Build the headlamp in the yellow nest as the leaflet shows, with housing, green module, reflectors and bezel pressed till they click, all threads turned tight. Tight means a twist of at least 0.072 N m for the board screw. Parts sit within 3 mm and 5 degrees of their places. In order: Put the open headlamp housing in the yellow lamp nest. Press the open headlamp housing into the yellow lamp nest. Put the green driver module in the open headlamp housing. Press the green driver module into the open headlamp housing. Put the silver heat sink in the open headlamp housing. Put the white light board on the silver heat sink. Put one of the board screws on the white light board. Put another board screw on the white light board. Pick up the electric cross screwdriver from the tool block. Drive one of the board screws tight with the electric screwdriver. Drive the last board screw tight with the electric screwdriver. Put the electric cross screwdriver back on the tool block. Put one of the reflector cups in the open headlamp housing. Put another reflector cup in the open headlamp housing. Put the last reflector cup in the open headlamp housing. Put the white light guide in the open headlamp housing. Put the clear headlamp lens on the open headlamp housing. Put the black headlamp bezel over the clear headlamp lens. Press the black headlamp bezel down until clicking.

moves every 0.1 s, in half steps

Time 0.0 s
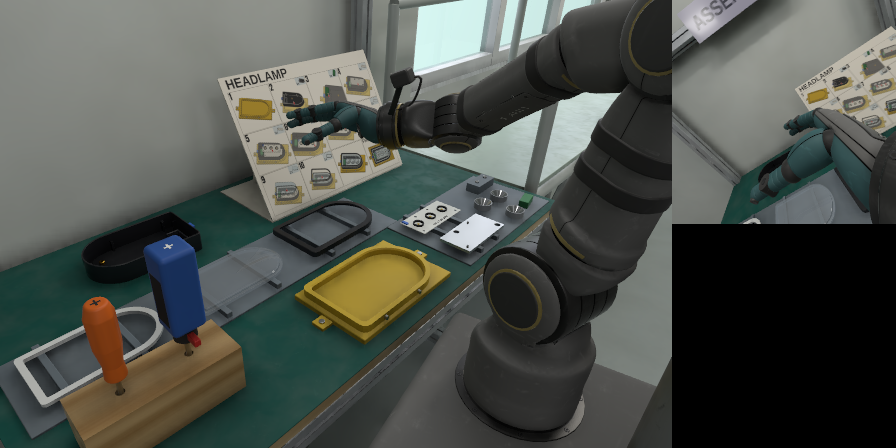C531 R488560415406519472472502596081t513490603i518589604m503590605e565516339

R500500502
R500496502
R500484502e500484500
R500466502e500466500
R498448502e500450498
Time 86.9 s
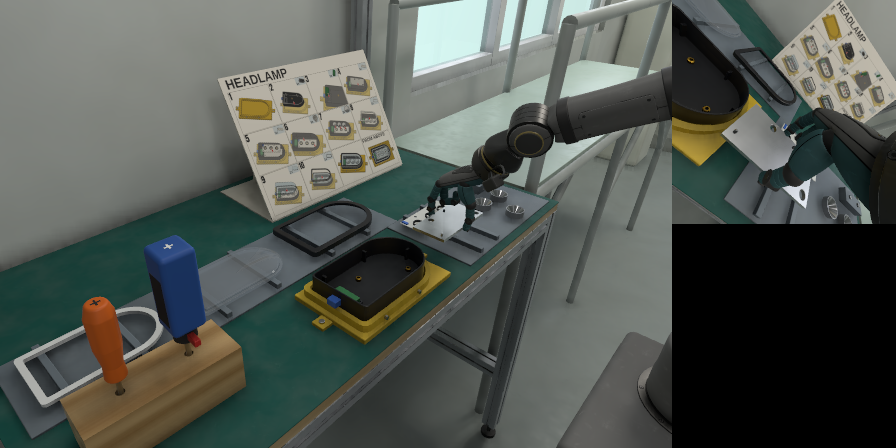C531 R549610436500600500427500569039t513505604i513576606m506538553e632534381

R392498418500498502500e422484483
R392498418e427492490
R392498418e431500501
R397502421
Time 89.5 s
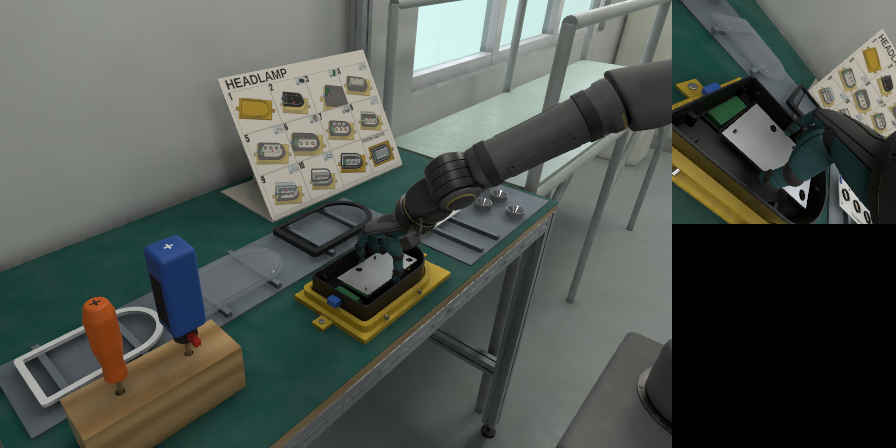C531 R518619412501600500427500568039t513505604i513576606m506538553e607535383

R502512500
R502514500
R500512500
R500512500
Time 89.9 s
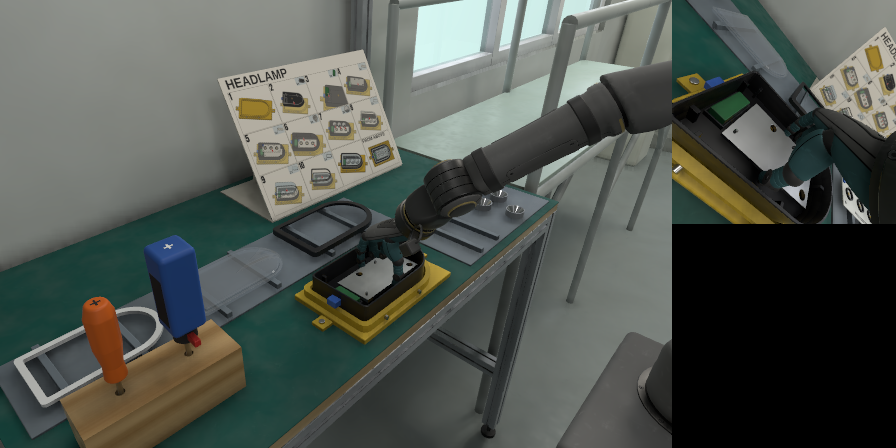C531 R518621412501600501427500568039t513505604i513576606m506538553e606536383

R500510502
hold
R500504502
R500498502
hold
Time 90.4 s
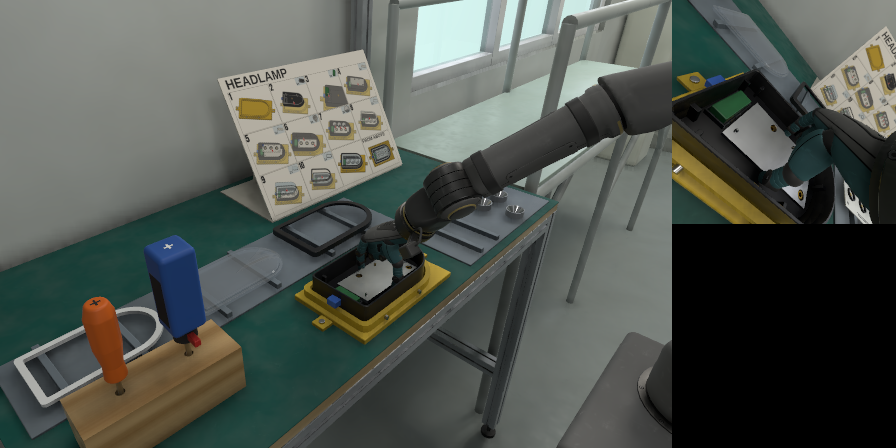C531 R518622412501600501427500568039t513505604i513576606m506538553e606536384

hold
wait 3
R502500500t500510500i501490500
Rt500502500i500498500
Rt500499500i500501500
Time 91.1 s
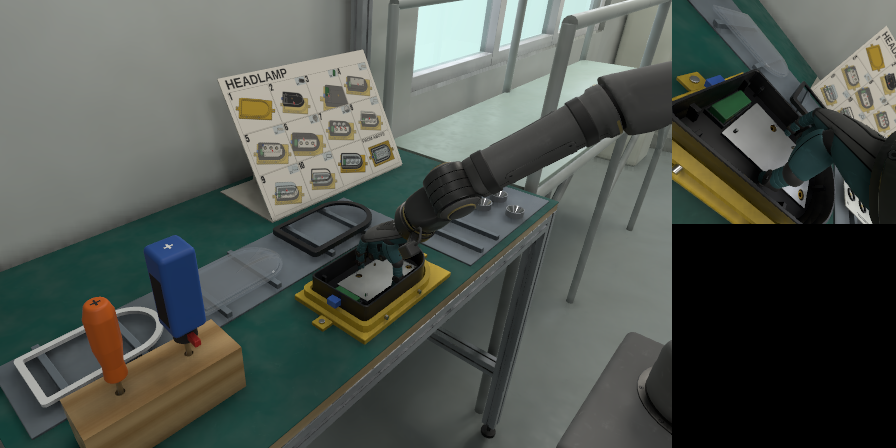C531 R518622412501600501427500568040t513505604i513577606m506538553e606536384

Rt500498500i500501500
Rt500498500i500502500
Rt500498500i500502500
Rt500498500i500502500
Rt500496500m500499503
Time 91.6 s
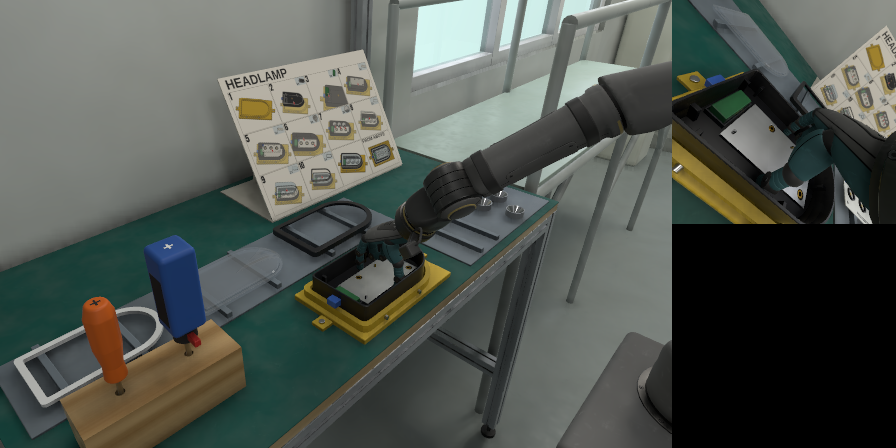C531 R518622412501600501427500568046t513501604i513580605m506538553e606536383

Rm500500505
Rm500500506
R500490502t500499500m500500505
R500470502m500500504
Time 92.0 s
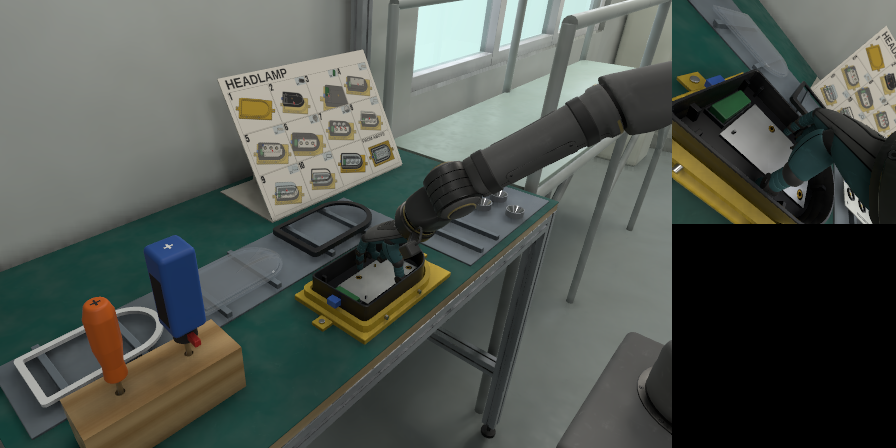C531 R518622412501600501427500568048t513498604i513581605m506537559e606536383

R500450502m500500503
R500440500
R500446500
R500464500m500500501
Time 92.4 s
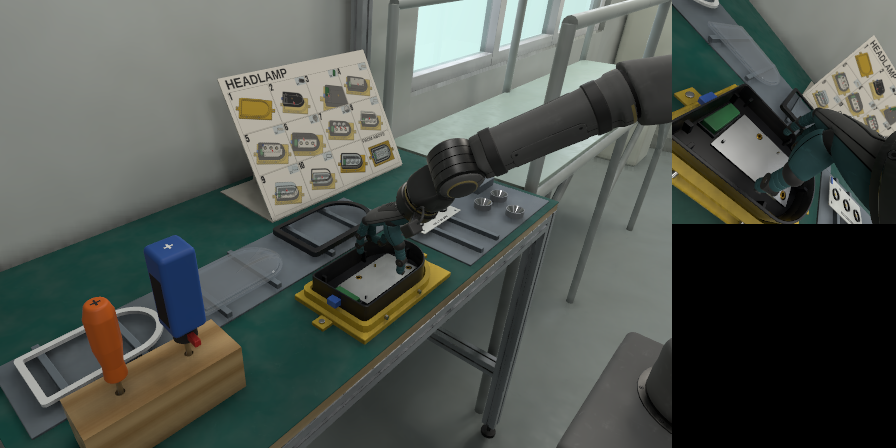C531 R518613412501600501427500569049t513498604i513581605m506537562e609534381

hold
hold
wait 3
Rt500499500i500502500
Rt500496500i500505499
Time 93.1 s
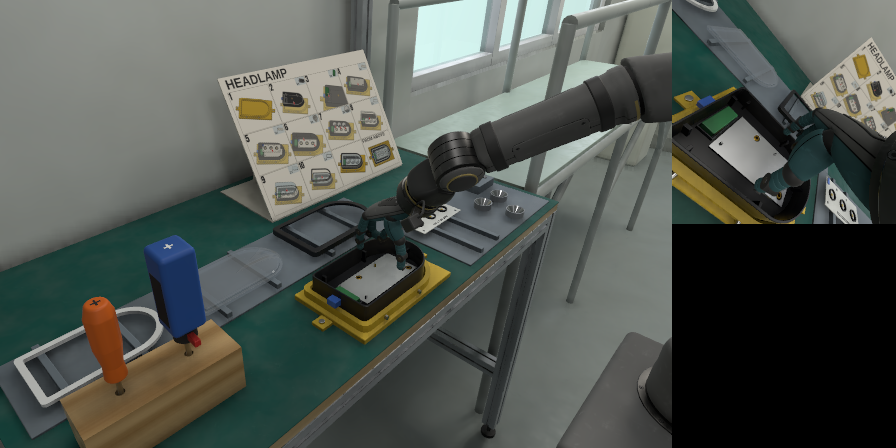C531 R518612412501600501427500568050t513497604i513582605m506537562e609534380

Rt500493499i500507498
Rt500493499i500506499
hold
hold
hold
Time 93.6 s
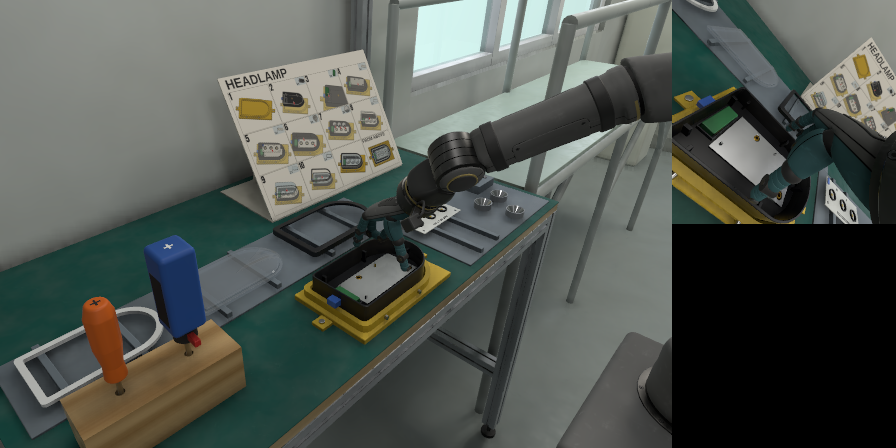C531 R518612412501600501427500568061t513490603i513589604m506537562e609534380

hold
R512500521t500504501i500492500
R526500544t500508500i500486493
R543500573t500511496i500485489
R555498594t500513490i500488488e539508530
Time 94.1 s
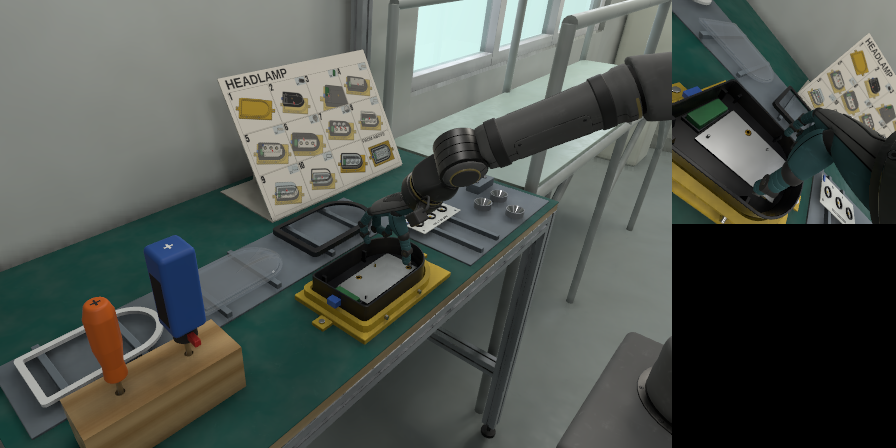C531 R521612417501600501427500568045t513498603i513574599m506537562e611534381

R565500608t500512487i500490493
R569500617t500511490i500494497
R572500622498500502500t500510495
R572500622t500504499i501497499
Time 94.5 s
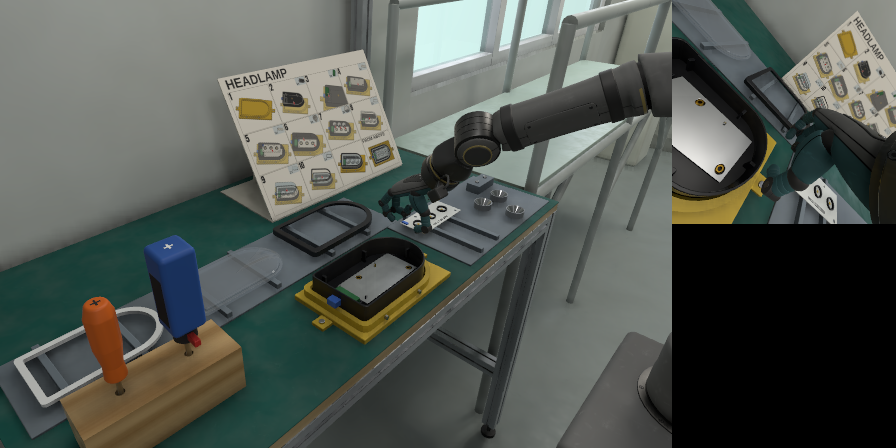C531 R532612435501600500427500568026t513512591i513565592m506537562e618536388

R572500622t500508498i502487496m500500498
R573500620t500502499i500499500m499500500e549544554
R569506615t501508498i501493499m500500499e545548553
R563512604t500499500i499505502m500500501e537548550
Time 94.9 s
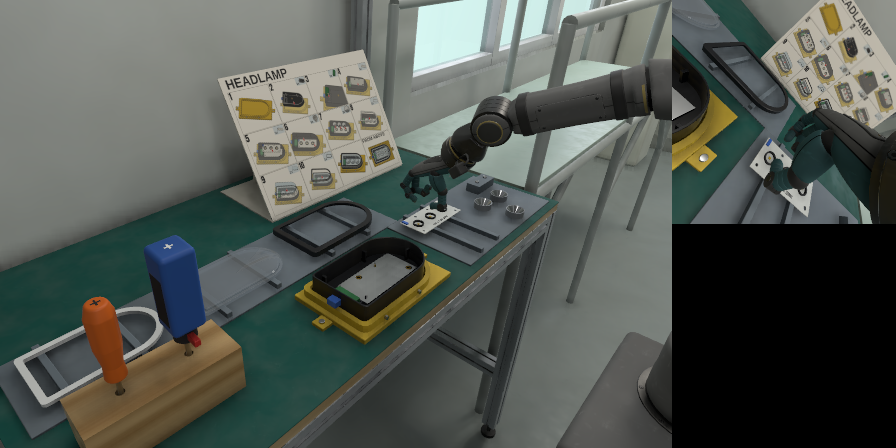C531 R543612454500600499427501568018t513518590i514559590m505537562e626543397

R546526576e525540539
R527536548
R514540523
R504534509
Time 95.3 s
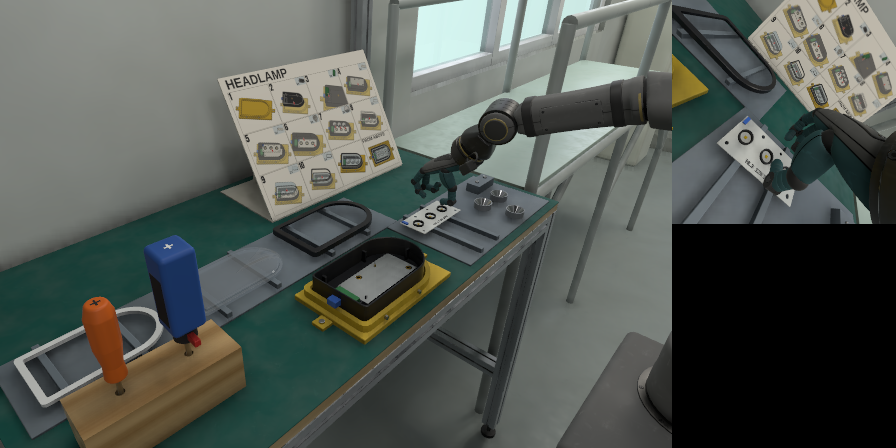C531 R549617465500600499427501568020t513517590i514562592m505537562e629549402

R502522502
hold
R500504500
hold
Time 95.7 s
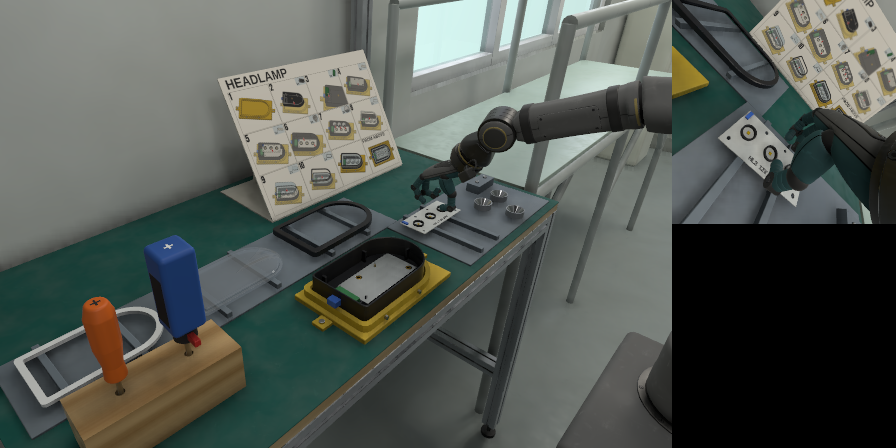C531 R549619465500600500427500568021t513516590i514562592m505537562e629549403

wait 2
R500502500
R500506500
R500510500
R500512502
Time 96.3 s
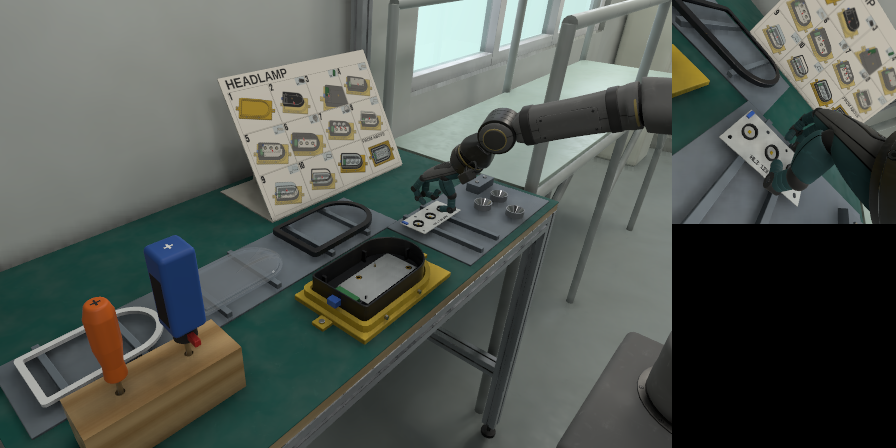C531 R549620465500600500427500568021t513516590i514562592m505537562e629549403

R500514502500502500500
R498514502
R498514500
R498514500
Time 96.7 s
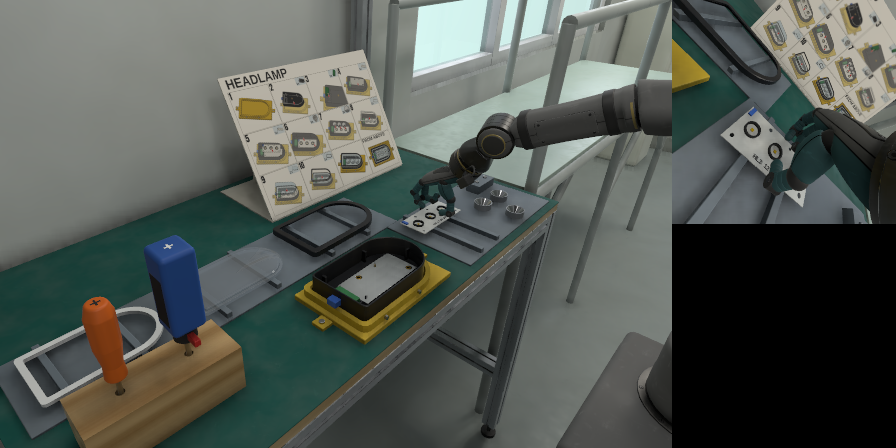C531 R549623465500600500428500569021t513516590i514562592m505537562e628550403

R500514500
R500514500
R500514500
R500512500
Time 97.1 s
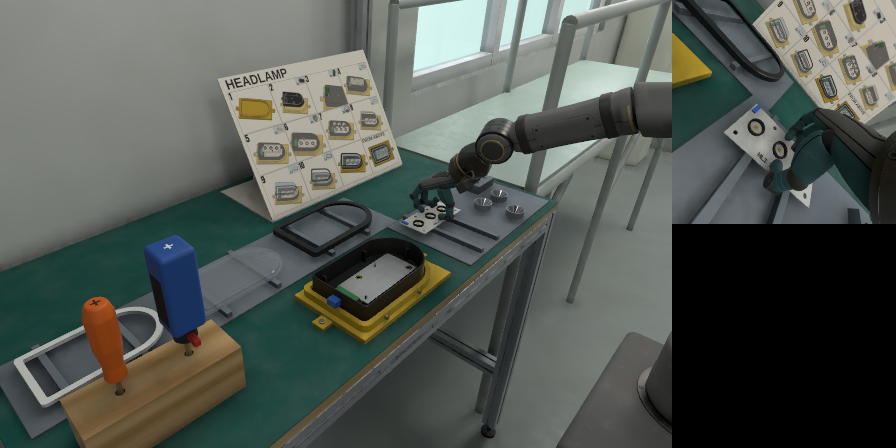C531 R549625465500600500428500569021t513516590i514562592m505537562e627550404

R500510500
R500498500
R500498500i500501501
hold
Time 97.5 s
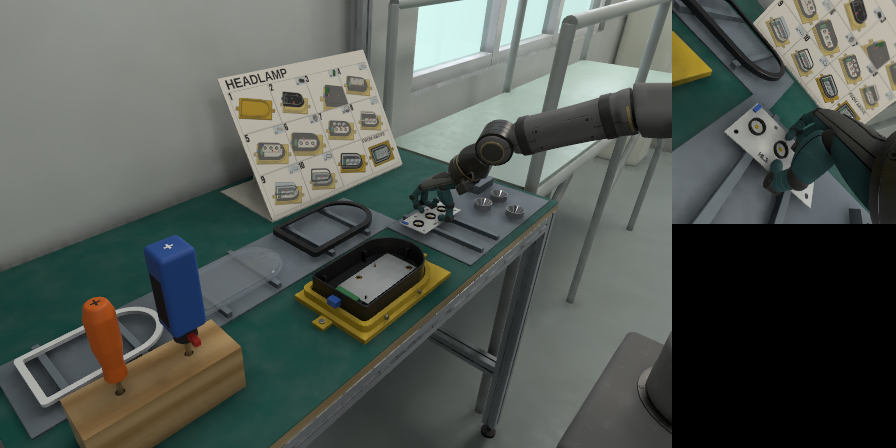C531 R549625465500600500428500569021t513516590i514562591m505537562e627550404

hold
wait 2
Rt501503500i500496500
Rt501504500i500495500
Rt501504500
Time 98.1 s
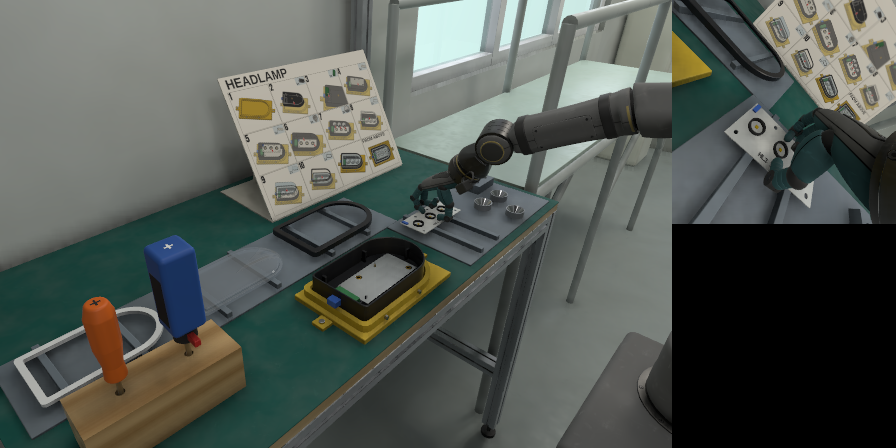C531 R549625465500600500428500569016t514519590i514559591m505537562e627550404

Rt501503500i501495500
Ri500495500
Rt500502500i500495500
Rt500503500i501495500
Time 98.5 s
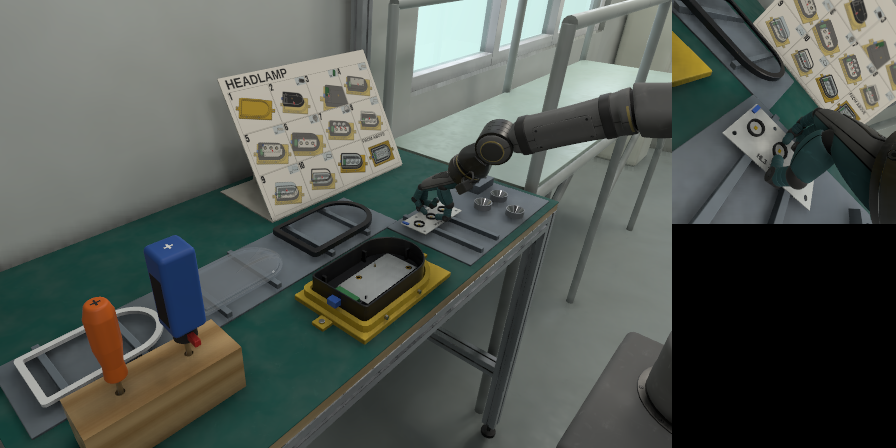C531 R549625465500600500428500569011t514522590i515553592m505537562e627550404

Rt500503500i501495500
Rt500500499i500499499
R500502500t500502499i500497498m500500498
Rm500500497
Rt500504499i500496498
Rm500500497
Ri501495498
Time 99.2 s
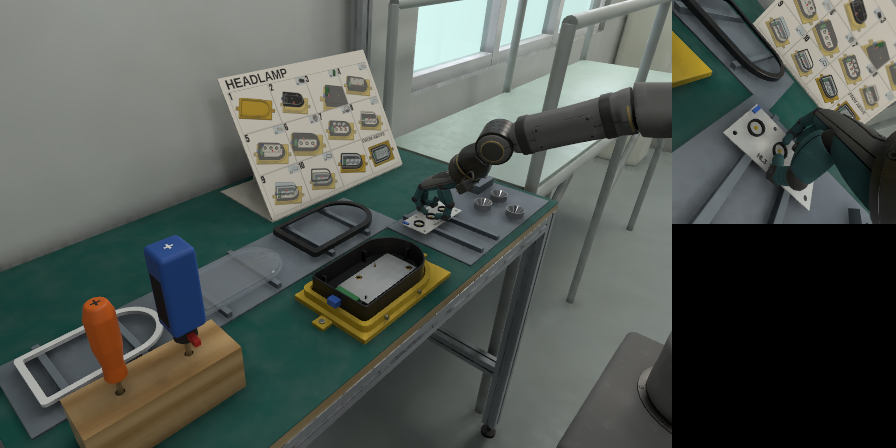C531 R549625465500600500428500569009t514524590i515553591m505537558e627550404

Rm500500497
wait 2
R500494500m500500498
R500484500
R500468500m500500498
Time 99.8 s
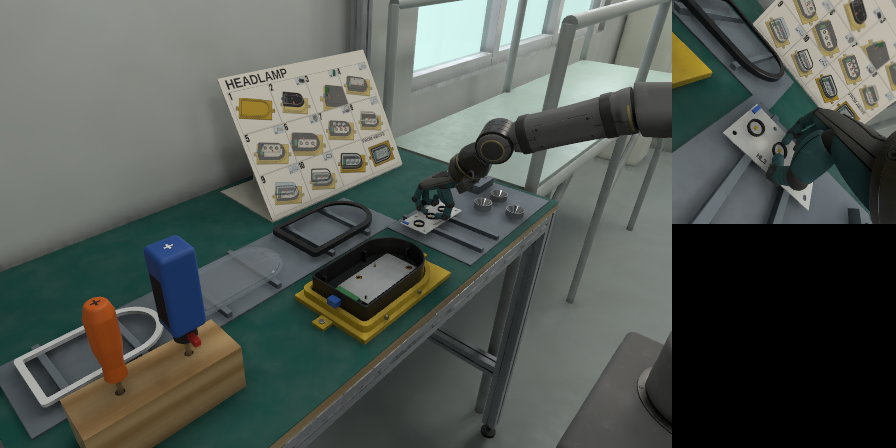C531 R549624465500600500428501569009t514524591i515553592m505537555e627550404

R498454500t500501499i500496499
R490442486i500497499m500500501
R482438468m500500502
R461450437
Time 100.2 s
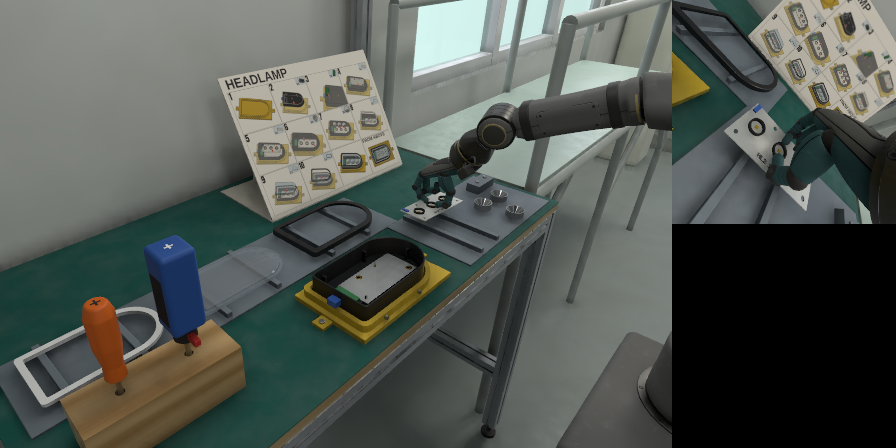C531 R548618464500600500428500569009t515523591i515553592m505537555e628547401

R446468410
R432486389e463454448
R429494380e457458447
R428498378500498500500e455464447
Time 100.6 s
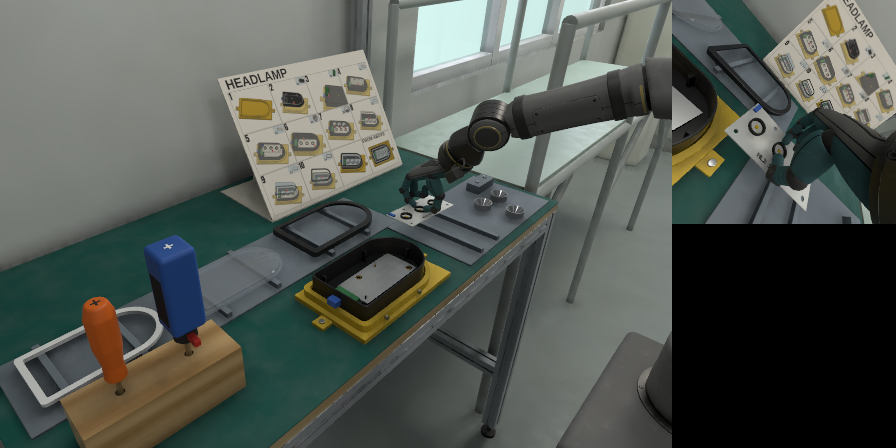C531 R539612447500600500428500569009t515523590i515553592m505537556e623540393

R428500378e451468446
R428500378t500502499i501496498e451474450
R427500380i501495498e451480456
R430504387t500503499m500500499e454486465
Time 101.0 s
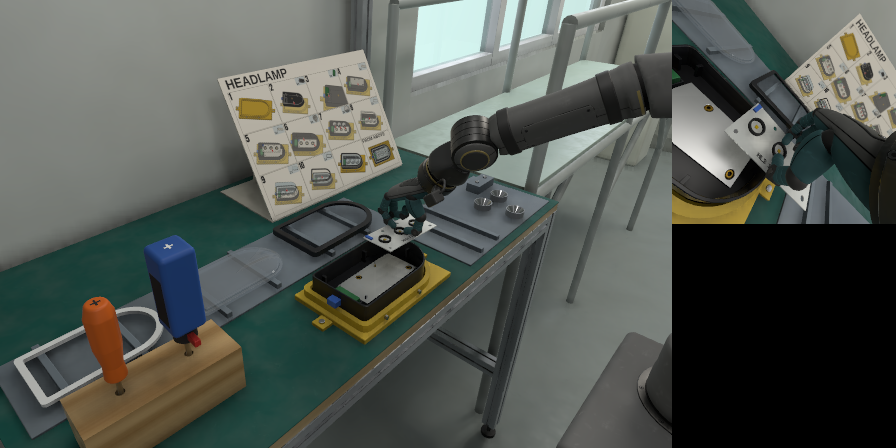C531 R527612428500600500427500569009t515523591i515553592m505537556e615535384

R439510396t500503498m500500498e458494476
R454522422
R471532450m500501498
R485536475i501494497
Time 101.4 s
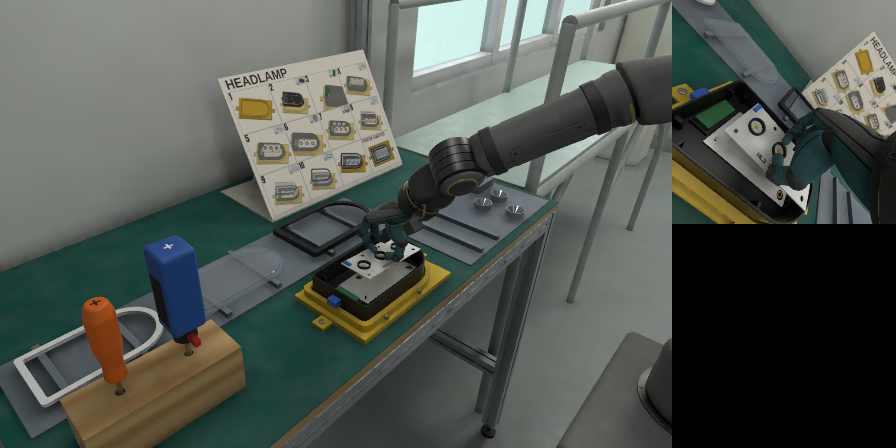C531 R518615413500600500427500569009t515524591i515553592m506537554e608534381

R494534491t500502499i501496498
R498522498t500501499i501497498m500499501
R500512500m500499502
Rm500499503
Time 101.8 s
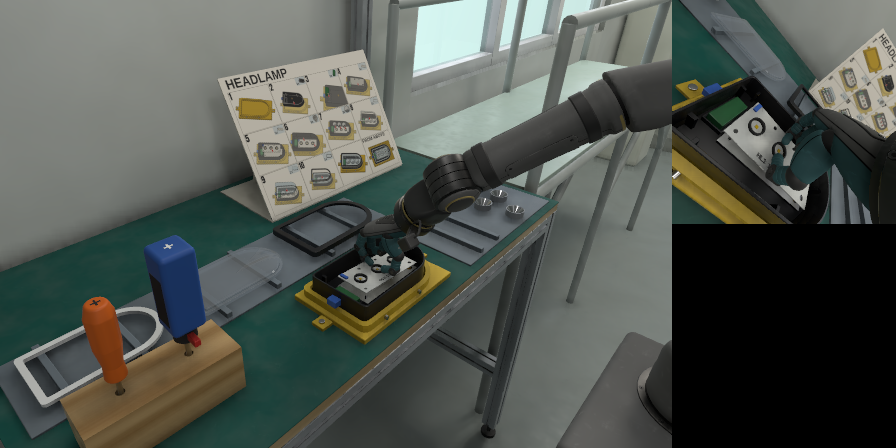C531 R518620412500600500427500568009t515523591i515553592m506537554e606535382

Ri500497499
hold
hold
R500502500500498498500
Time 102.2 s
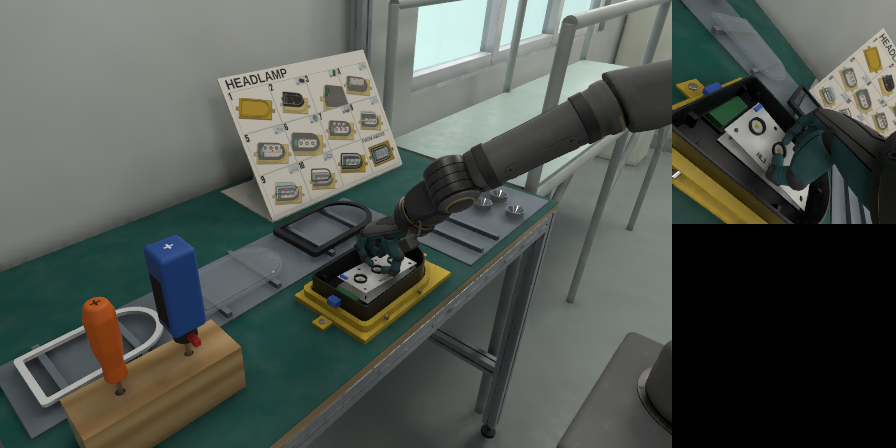C531 R518620412500600500427500568009t515523591i515553592m505537556e606535382

R500504502503498494500
R500508502506496491500
R500510502506498491500
R500512502
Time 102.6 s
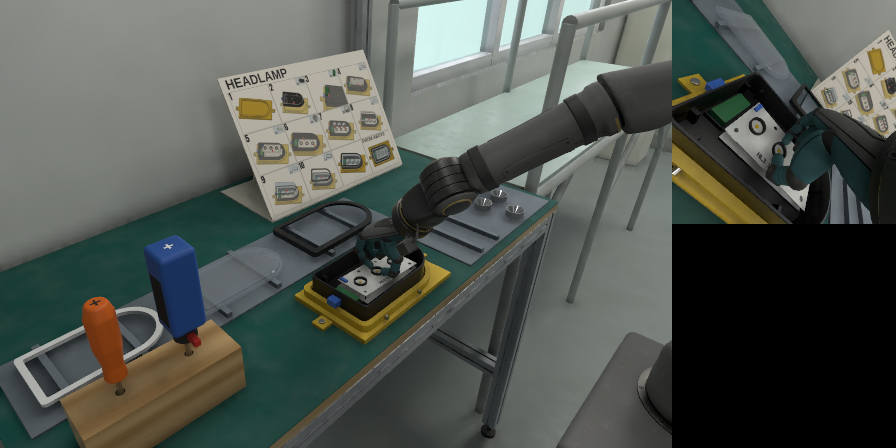C531 R518621412504600502426501567009t515523591i515553592m505537556e605536383

R500512500
R500512500
R502510500
R502508500
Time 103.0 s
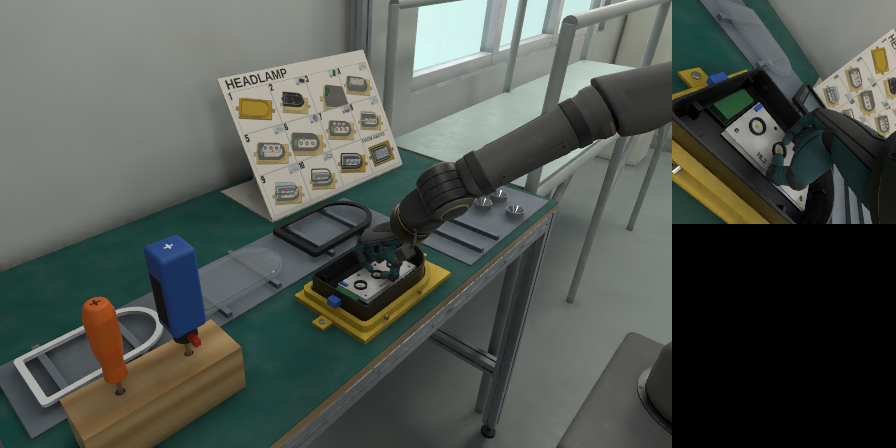C531 R518623412505600503426502567009t515523591i515553592m505537556e604537384

R500496502
hold
hold
hold
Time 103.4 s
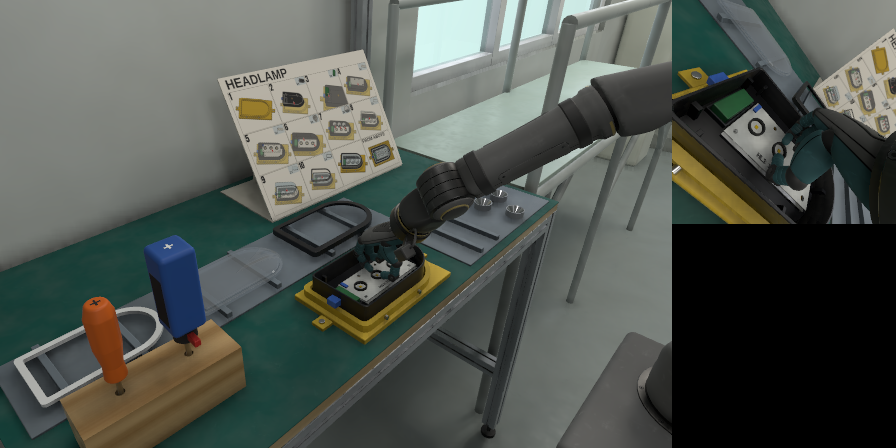C531 R518623412505600503426502567009t515523591i515553592m505537556e604536384

hold
hold
R502500500t500500499i500498499
Rt500499500i500499500
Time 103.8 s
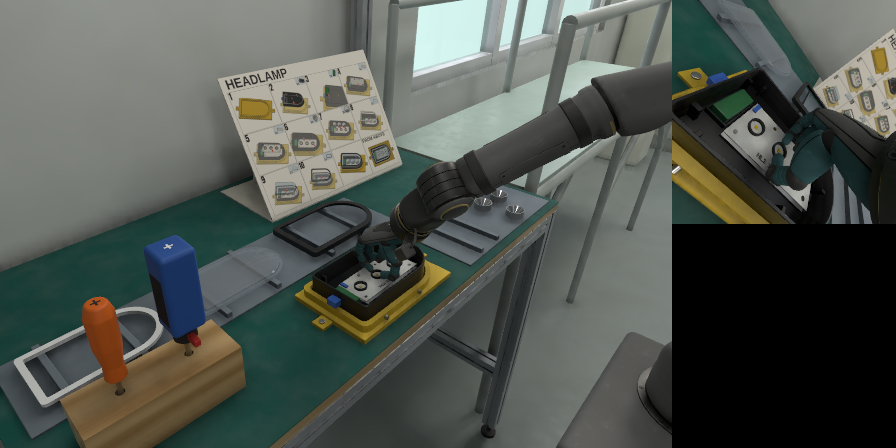C531 R518622412505600503426502567009t515523590i515553592m505537556e604536384

Ri500501500
Rt500498500i500502500
Rt499496500i499506500m500500501
Rt499494501i499508500m500500503
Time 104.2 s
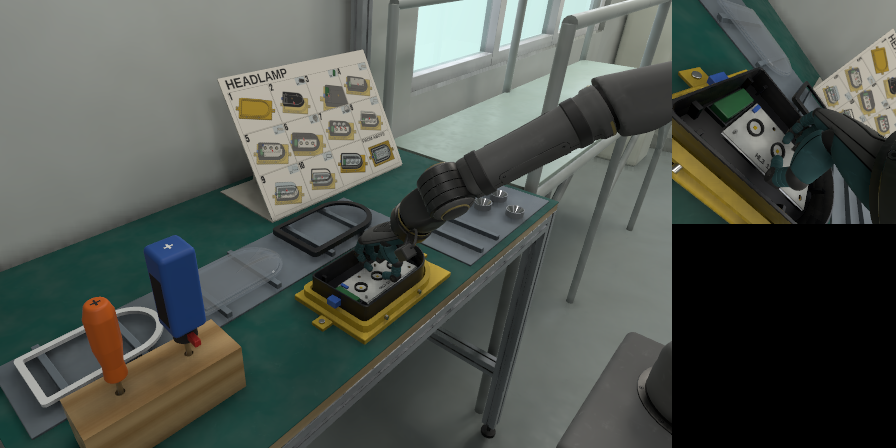C531 R518623412505600503426502567014t514520590i514557592m505537557e604536384

Rt499496500m500500504
Rm500500504
Rm500500503
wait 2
Rm500500501
hold
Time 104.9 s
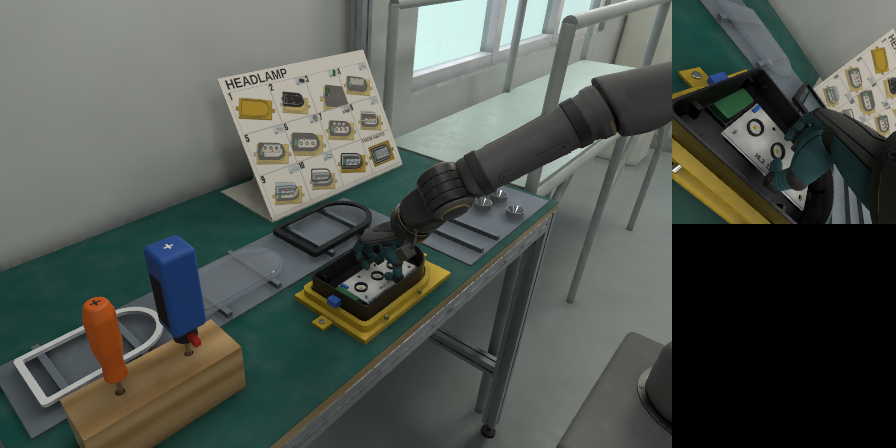C531 R518623412505600503426502567020t514517590i514562592m505537562e604536384

hold
R500476500t501505500i501494499
R503456505
R519442528500506498500i501495500
R540446557500514498500i500498500
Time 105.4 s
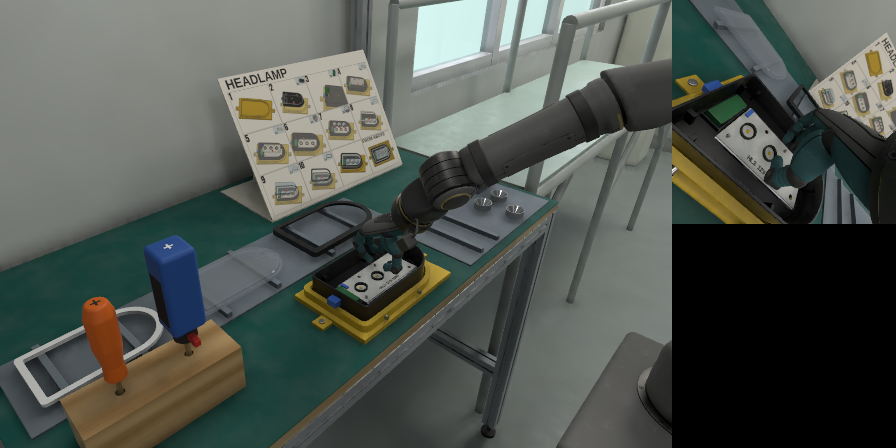C531 R518617413505600503427502568013t514521590i515556591m505537562e606535382

R559462585501520496500t500501500
R572478602503524496500t500499500i500499500
R579492609503526496500t500502499i501495499m500500499e527500507
R580496611503528496500t500501500i500500501m499500500e524502515
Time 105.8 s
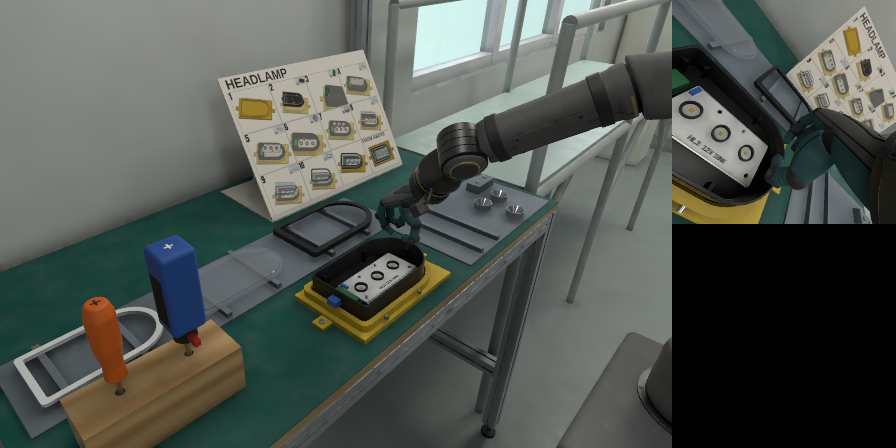C531 R529613428507600503435502576011t514522590i515554591m505537562e611534381

R580498611503528496500i500501500e522506521
R580498611503528496500
R580500611503528496500
R582500612503528494500
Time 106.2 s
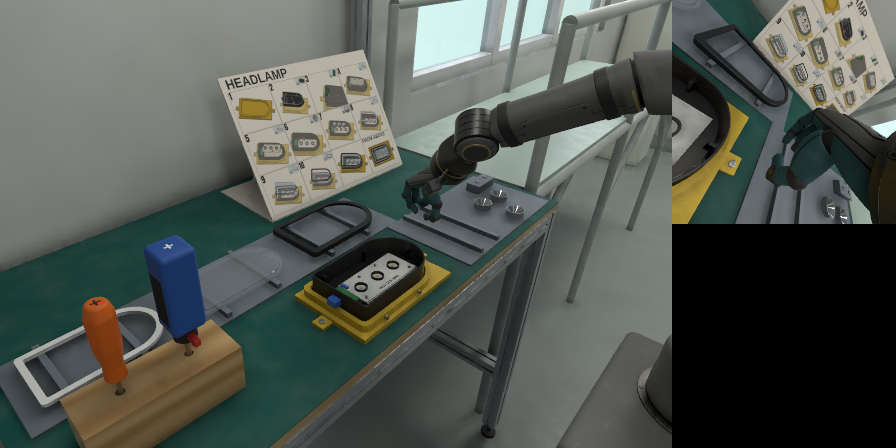C531 R541612445510599503448502585010t514523590i515555591m505537562e614535384

R582500612503528494500
R580500611503528494500
R580500611503528496500e514526543
R580500613505528497500e514530545
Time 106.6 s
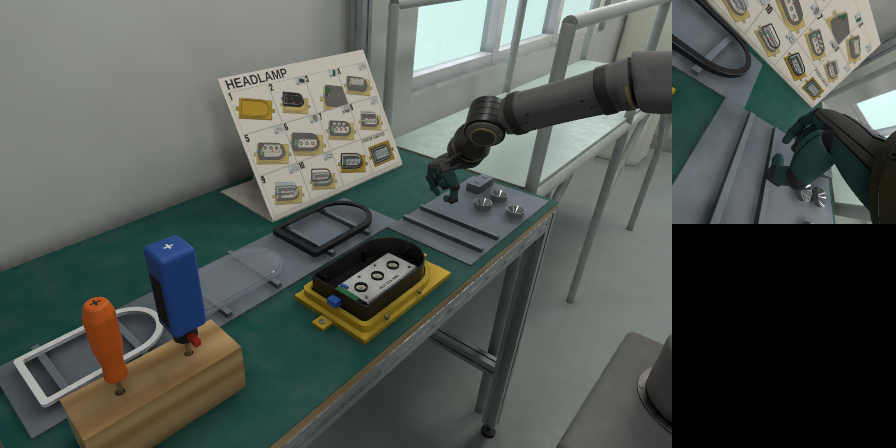C531 R553612461512599503460503592010t514523590i515555591m505537562e616538390

R582500614505528497500e513534547
R580500611505528497500e509536549
R580500611503528496500
R581500609503528496500
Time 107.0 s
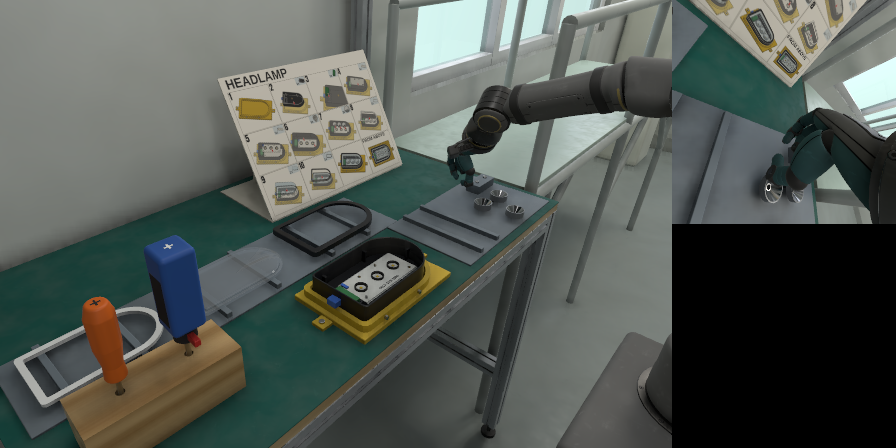C531 R566612479514599502475502597010t514523590i515555591m505537562e618544398

R575502606503526496500
R569508595503524496500
R553518573503518496500
R537528550503512496500
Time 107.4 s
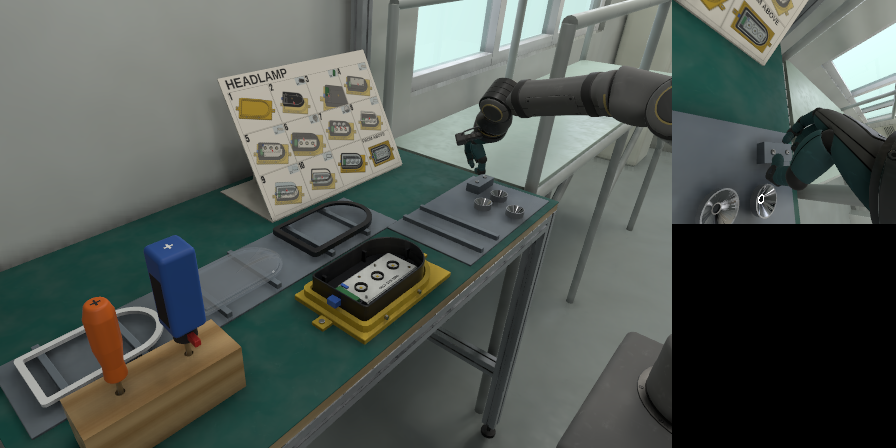C531 R578613496516599500489501599010t514523590i515555591m505537562e617552406

R519532528
R508530514
R501518504502502500500
R500510500
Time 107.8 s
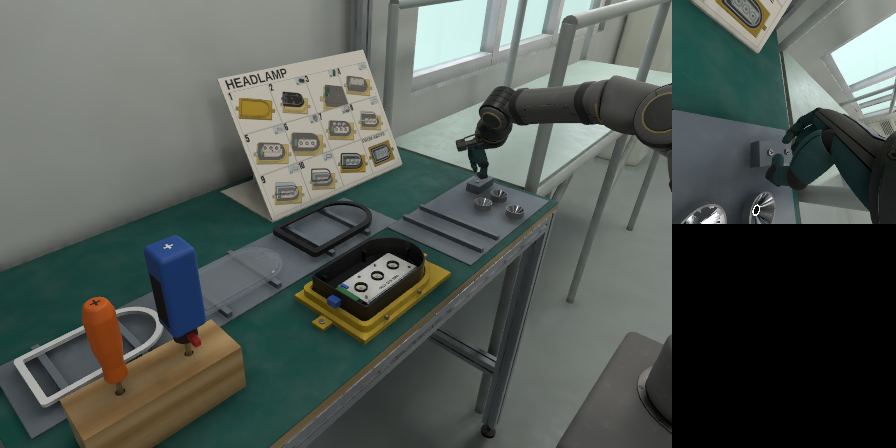C531 R581618501518598501493501600010t514523590i515555591m505537562e616555408

hold
R500500500
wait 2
R500502500
R500506500
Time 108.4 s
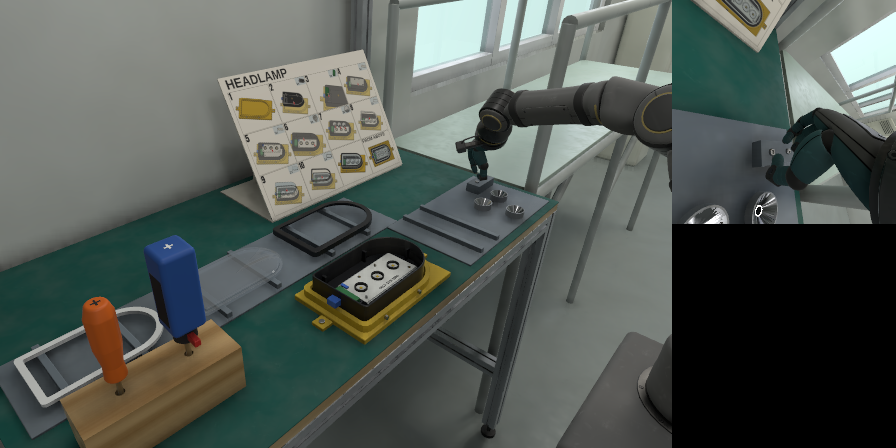C531 R581619501517598501494500600010t514523590i515555591m505537562e616555408

R502510500
R502510500
R502512500
R500512500
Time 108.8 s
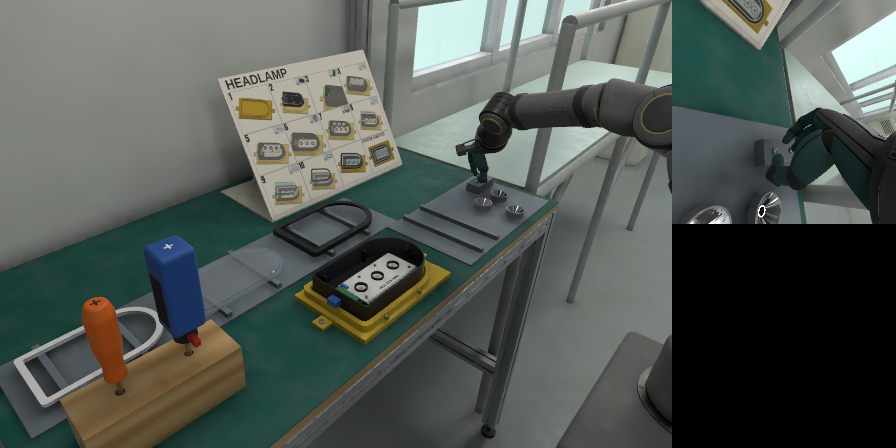C531 R582620501517598501494500600010t514523590i515555591m505537562e616555408

R500512500
R500512500
R500512500
R500510500
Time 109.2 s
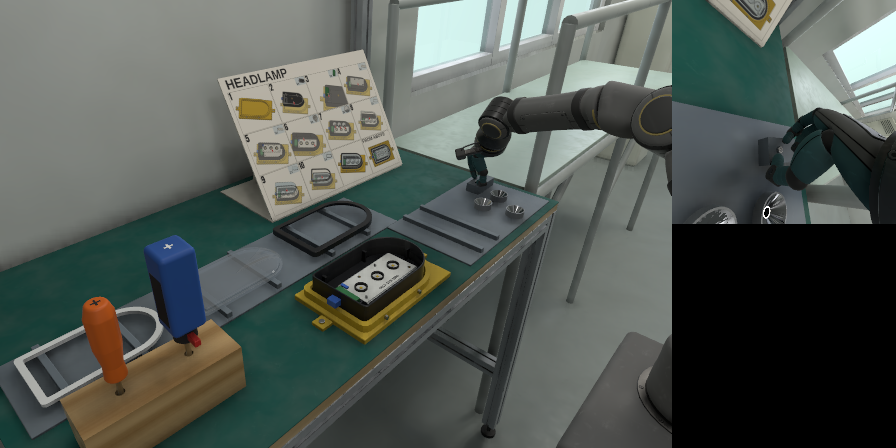C531 R582623501517598501494500600010t514523590i515555591m505537562e616556409

R500508500
hold
hold
R500500500
hold
Ri499501501
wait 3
Rt500503500i500497501m501500500
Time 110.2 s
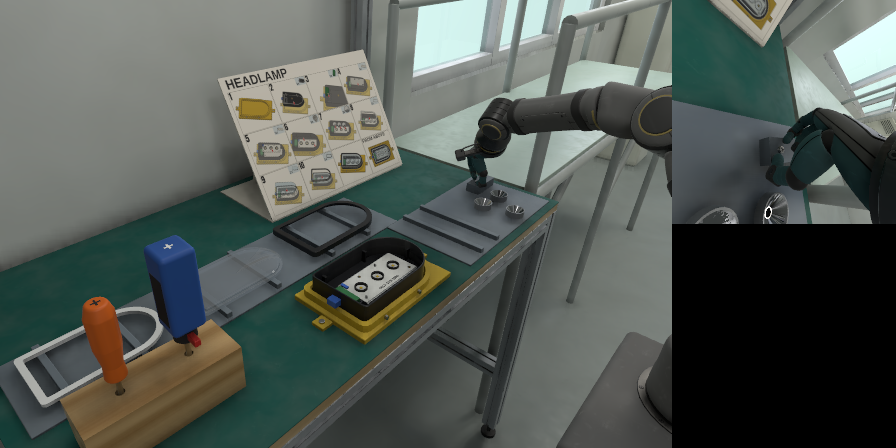C531 R582623501517598501494500600010t514523590i514555591m505537562e616556409

R500500500t500505500i500496501
Ri500495500
Ri501495500
Ri501495500
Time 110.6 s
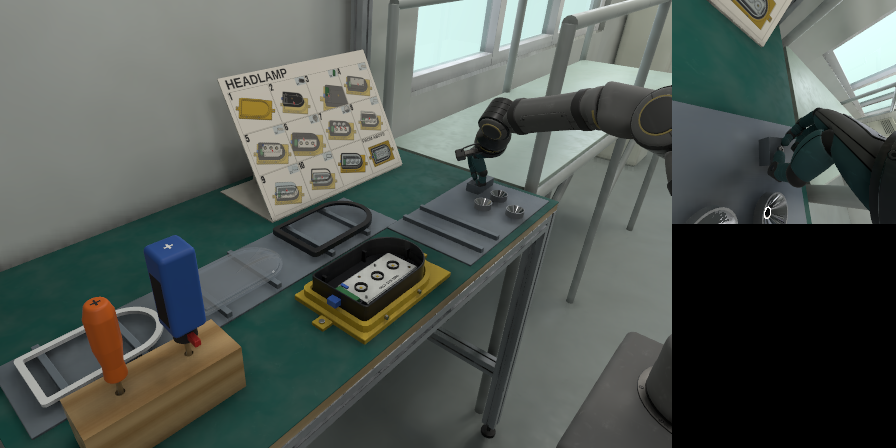C531 R582623501517598501494500600003t515528590i515551592m506537562e616556409

Rt500501500i500499500
Rt500501500i499502500
Rt500503500i499503500
Rt500504500
Rt500504500
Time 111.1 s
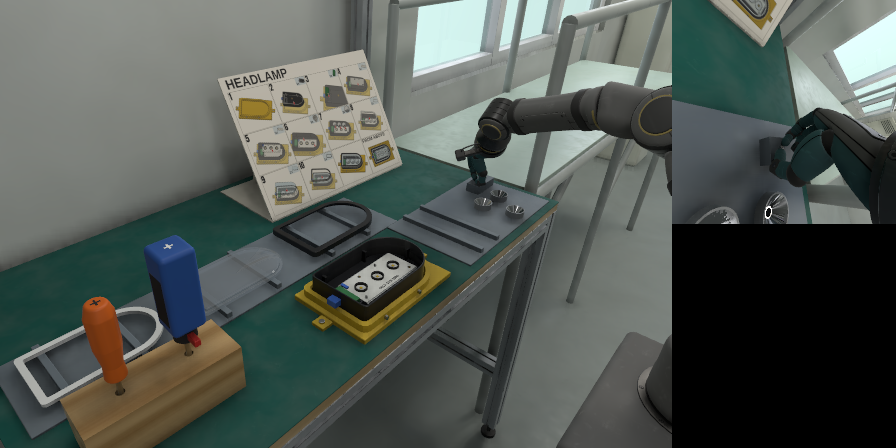C531 R582623501517598501494500600000t515531591i515551591m506537562e616556409

Rt500504500
R500502500t500504500
Rt500500499i500499500
Rt501502498i501496499m500500498
